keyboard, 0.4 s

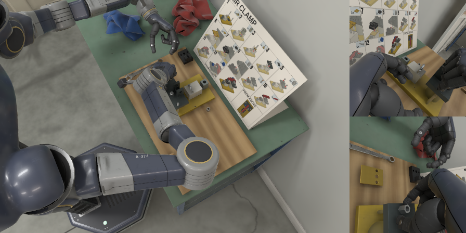R -53 930 503, 22 98 -2, 6 1 100, 10, tips 15 29 125, 15 63 125, 7 44 66, -10 41 59, -22 40 54. L -63 910 633, -8 46 -88, -100 0 9, 51, tips 15 -14 124, 23 -79 125, 7 -80 126, -10 -40 65, -21 -39 59. Base. Camera 1049, -2 93 37, 100 2 0

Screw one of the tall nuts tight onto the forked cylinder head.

R> r1 s1 q19 x1 middle 0 0 5 ring -1 1 4 little -1 0 1 L> x1
